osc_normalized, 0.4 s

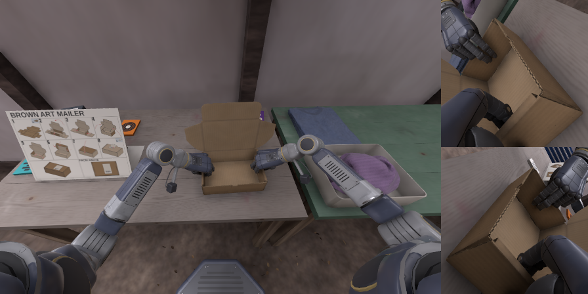R 499 -169 43, 30 8 -95, -9 99 5, 5, tips 15 35 124, 24 54 125, 6 55 125, -10 43 56, -22 42 51. L 480 72 46, 30 1 -95, -7 100 -1, 3, tips 16 -36 123, 24 -55 124, 8 -55 122, -10 -43 56, -22 -42 51. Base. Head 0 48. Camera 111 0 623, 67 0 -74, 0 -100 0

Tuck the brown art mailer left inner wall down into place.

[-0.001, 0.002, 0.001, 0.000, 0.000, 0.000, 1.00, 0.000, 0.000, 0.000, 0.000, 0.000, 0.000, 0.000, 0.000, 0.000, 0.000, 0.000, 0.000, 0.000, 0.000, 0.000, 0.003, 0.008, 0.013, -0.410, -0.040, -0.134, 1.00, 0.000, 0.000, 0.000, 0.000, 0.000, 0.000, 0.000, 0.000, 0.000, 0.000, 0.000, 0.000, 0.000, 0.000, 0.000, 0.000, 0.000, 0.000, 0.000, 0.000]
